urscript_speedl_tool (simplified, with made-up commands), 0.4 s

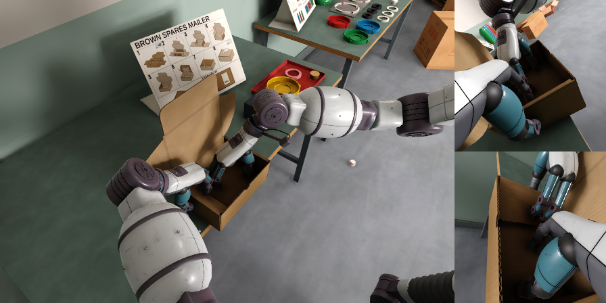R 14 738 572, 0 100 0, -93 0 -37, 68, tips 22 13 153, 30 102 154, 6 101 154. L -89 705 473, 9 99 11, -61 14 -78, 39, tips 22 -30 152, 30 -90 154, 6 -90 154. Base. Camera 1540, 0 74 68, 100 0 0

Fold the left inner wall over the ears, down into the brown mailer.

right: speedl(in_tool([0.000, 0.000, -0.005, 0.00, 0.00, 0.00]), a=5)
right: rq_move(109)
right: set_thumb([0.000, 0.000, 0.000])
right: set_index([0.000, 0.000, 0.000])
right: set_middle([0.000, 0.000, 0.000])
left: speedl(in_tool([-0.002, 0.011, 0.031, -0.07, 0.00, -0.02]), a=5)
left: rq_move(213)
left: set_thumb([-0.001, -0.009, -0.001])
left: set_index([0.000, 0.004, -0.002])
left: set_middle([0.000, 0.004, 0.000])
set_base([0.000, 0.000, 0.000])
